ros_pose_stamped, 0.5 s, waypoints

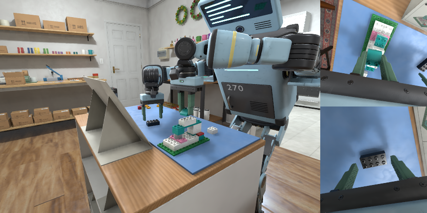R 565 -235 52, 0 0 -100, 96 -29 0, 77. L 597 24 147, -1 0 -100, 8 -100 0, 30. Base. Camera 1013 414 304, -59 -77 -24, -79 61 -2
right_pose: {position: {x: 0.5653, y: -0.2351, z: 0.0516}, orientation: {x: 0.802, y: 0.597, z: -0.002, w: 0.001}}
right_gripper: {position: 0.0774}
left_pose: {position: {x: 0.5969, y: 0.0241, z: 0.1468}, orientation: {x: 0.999, y: 0.039, z: -0.004, w: 0.001}}
left_gripper: {position: 0.0304}
base: {forward: 0.0000, left: 0.0000, turn_left: 0.000}

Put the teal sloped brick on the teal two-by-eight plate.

right_pose: {position: {x: 0.5654, y: -0.2352, z: 0.0515}, orientation: {x: 0.802, y: 0.597, z: -0.002, w: 0.001}}
left_pose: {position: {x: 0.6249, y: 0.0110, z: 0.1351}, orientation: {x: 1.000, y: -0.003, z: 0.002, w: 0.000}}
left_gripper: {position: 0.0000}
